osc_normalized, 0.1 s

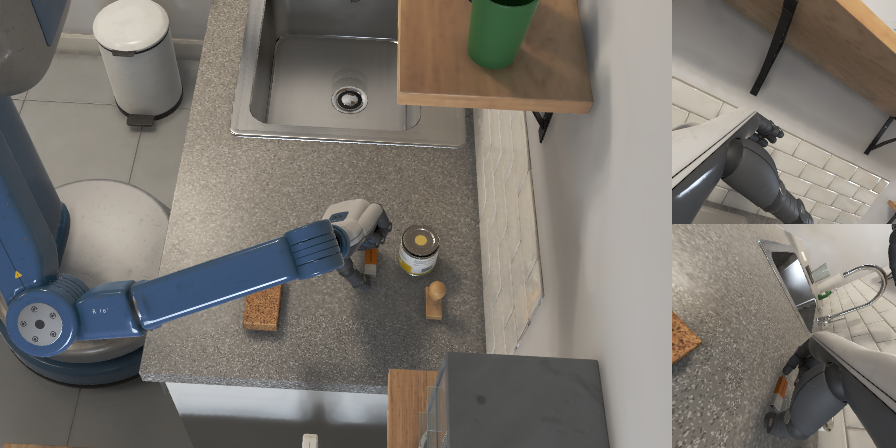R 768 -345 21, 43 -1 -90, 1 100 0, 51, tips 21 17 177, 22 116 178, 9 62 106, -14 57 94, -31 56 85. L 798 23 386, 39 -86 -32, -92 -32 -24, 136, tips 21 15 175, 30 -148 177, 6 -149 178, -18 -150 173, -40 -147 146. Camera 727 -1107 1327, -1 54 -84, 100 5 2

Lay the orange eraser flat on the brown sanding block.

[0.000, -0.003, -0.002, 0.000, 0.000, 0.000, 0.37, 0.000, 0.006, 0.000, 0.000, -0.006, 0.000, 0.000, 0.000, 0.000, 0.000, 0.000, 0.000, 0.000, 0.000, 0.000, 0.000, 0.000, 0.000, 0.000, 0.000, 0.000, -1.00, 0.000, 0.000, 0.000, 0.000, 0.000, 0.000, 0.000, 0.000, 0.000, 0.000, 0.000, 0.000, 0.000, 0.000, 0.000]
